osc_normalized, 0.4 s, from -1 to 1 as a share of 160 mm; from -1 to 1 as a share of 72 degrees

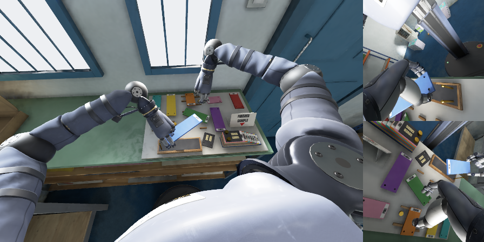R 533 -329 142, 40 -10 -91, -78 49 -39, 73, tips 15 2 125, 24 91 126, 6 91 126, -10 40 66, -21 39 60. L 357 -59 131, -1 -20 -98, 97 24 -6, 52, tips 15 -14 124, 24 -80 126, 6 -80 125, -10 -43 56, -22 -42 51. Base. Head -23 55. Camera 117 -28 597, 53 -22 -82, -39 -92 0

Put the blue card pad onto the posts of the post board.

[0.000, 0.000, 0.000, 0.000, 0.000, 0.000, -0.52, 0.000, 0.000, 0.000, 0.000, 0.000, 0.000, 0.000, 0.000, 0.000, 0.000, 0.000, 0.000, 0.000, 0.000, 0.000, 0.133, 0.110, -0.024, -0.026, -0.063, -0.346, 0.22, 0.000, 0.000, 0.000, 0.000, 0.000, 0.000, 0.000, 0.000, 0.000, 0.000, 0.000, 0.000, 0.000, 0.000, 0.000, 0.000, 0.000, 0.000, 0.000, 0.000]
